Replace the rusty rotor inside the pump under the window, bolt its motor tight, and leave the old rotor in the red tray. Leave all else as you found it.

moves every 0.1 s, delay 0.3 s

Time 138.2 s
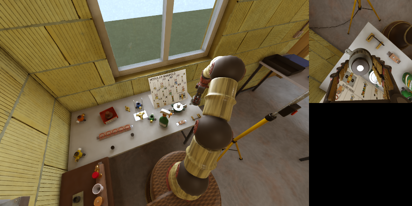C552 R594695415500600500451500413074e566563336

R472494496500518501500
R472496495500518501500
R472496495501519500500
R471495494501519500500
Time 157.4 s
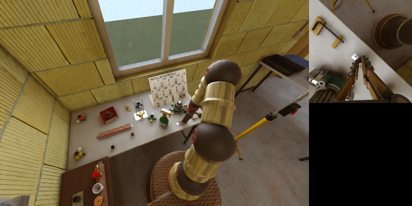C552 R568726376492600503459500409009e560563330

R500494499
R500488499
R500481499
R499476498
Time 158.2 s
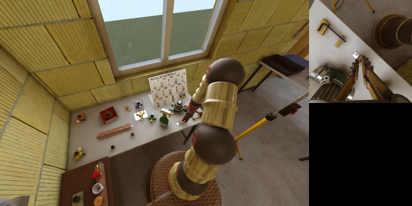C552 R568720376492600504459500409008e559558326

R507484539
R508494547
R508499548
R507500543
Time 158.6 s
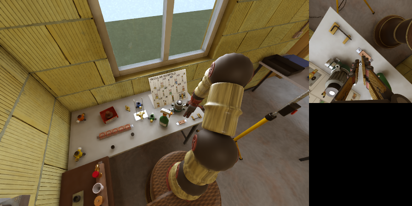C551 R569706382492600504459500409008e557551321

R504503528
R501507513
R499507503
R499503501
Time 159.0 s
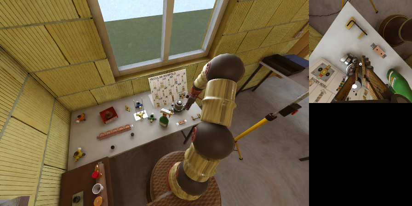C552 R572706400492600503459499409008e558558330

hold
hold
hold
R499501499499500501500
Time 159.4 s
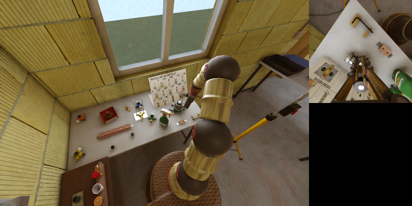C552 R573708404492600504459500409008e559561333

R498503499498500501500
R499504499
R499503499
R500503498
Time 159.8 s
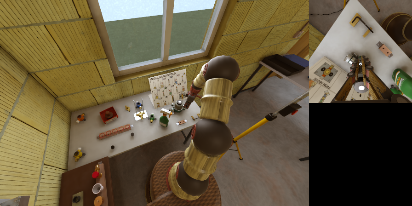C552 R573709404491600503459499409008e559561334

R500504498
R500504499
R499503499
R499501499
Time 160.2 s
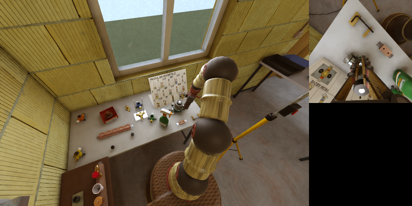C552 R572711404491600502459498409008e559563335

hold
hold
R500498499500499500511
hold
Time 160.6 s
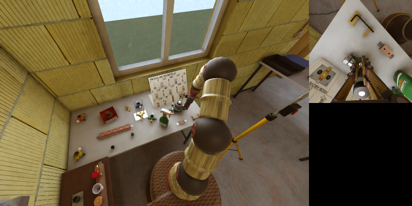C552 R572713404491600501459498409008e560564336

hold
hold
hold
hold
hold
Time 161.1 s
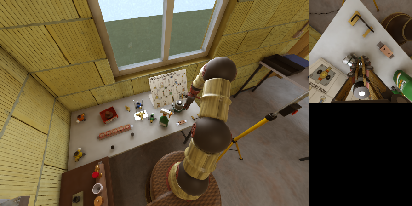C552 R572713404491600501459498409008e560564336

hold
hold
hold
R500491498500500500540
R500481498500500500540
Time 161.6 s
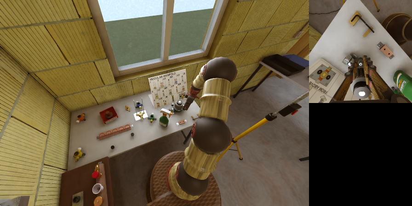C552 R572713404491600501460498409019e560564336

R500468499500500500540
R499461498500502500540
R496460501499511499540
R493467503498522499540
R489480505497534499540
